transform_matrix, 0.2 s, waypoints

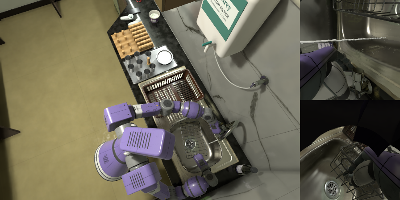R 448 -213 880, 14 29 -95, -7 96 28, 0, tips 19 48 122, 24 54 127, 5 40 120, -10 44 55. L 708 -99 923, 73 -10 -68, 32 92 21, 61, tips 15 -10 124, 24 -84 126, 6 -87 126, -10 -40 66. Base. Camera 137 -168 2293, 12 33 -94, 92 -39 -2
right matrix: -0.988 -0.072 0.137 0.448 -0.030 0.957 0.287 -0.213 -0.152 0.279 -0.948 0.880; gripper: 0.000; thumb: 0.019 0.048 0.122; index: 0.024 0.054 0.127; middle: 0.005 0.040 0.120; ring: -0.010 0.044 0.055
left matrix: -0.602 0.322 0.730 0.708 0.373 0.923 -0.100 -0.099 -0.706 0.212 -0.676 0.923; gripper: 0.061; thumb: 0.015 -0.010 0.124; index: 0.024 -0.084 0.126; middle: 0.006 -0.087 0.126; ring: -0.010 -0.040 0.066
base: 0.000 0.000 0.000

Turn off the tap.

right matrix: -0.988 -0.073 0.140 0.448 -0.029 0.956 0.293 -0.213 -0.155 0.285 -0.946 0.880; thumb: 0.019 0.074 0.108; index: 0.017 0.029 0.115; middle: 0.005 0.038 0.118; ring: -0.010 0.043 0.056
left matrix: -0.645 0.325 0.691 0.708 0.334 0.934 -0.127 -0.086 -0.687 0.149 -0.711 0.931; gripper: 0.059; middle: 0.006 -0.084 0.125; ring: -0.010 -0.041 0.066
